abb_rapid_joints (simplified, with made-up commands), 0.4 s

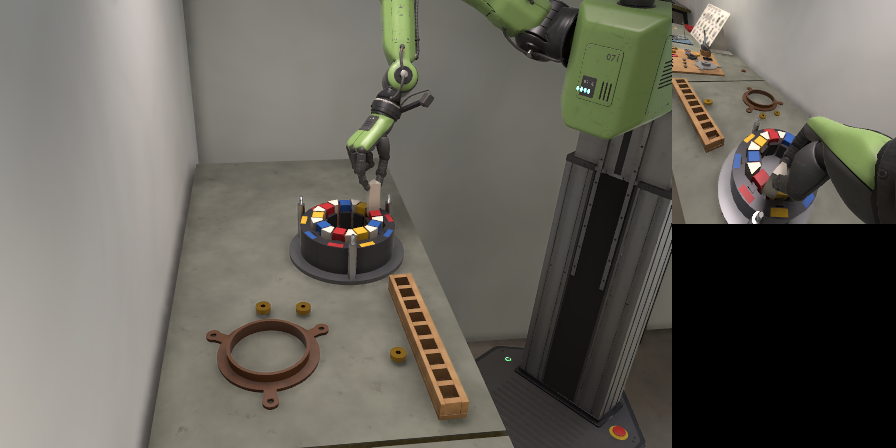R joints -43 135 127 -26 146, 473 -254 147, 2 21 -98, 100 -5 1, 6, tips 16 33 124, 15 62 125, 7 44 63, -10 43 55. Torso joints 726. Base. Camera 1279 590 725, -56 -66 -50, -77 63 2
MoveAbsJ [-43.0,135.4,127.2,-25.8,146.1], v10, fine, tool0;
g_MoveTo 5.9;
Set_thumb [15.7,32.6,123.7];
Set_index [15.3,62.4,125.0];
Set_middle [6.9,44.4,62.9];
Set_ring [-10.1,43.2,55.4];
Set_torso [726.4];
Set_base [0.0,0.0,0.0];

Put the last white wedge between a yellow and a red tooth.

MoveAbsJ [-42.6,135.2,127.2,-25.6,145.8], v30, fine, tool0;
g_MoveTo 0.0;
Set_thumb [19.1,69.5,104.8];
Set_index [23.6,24.5,103.0];
Set_middle [6.9,44.5,62.9];
Set_ring [-10.1,43.2,55.3];
Set_torso [715.7];
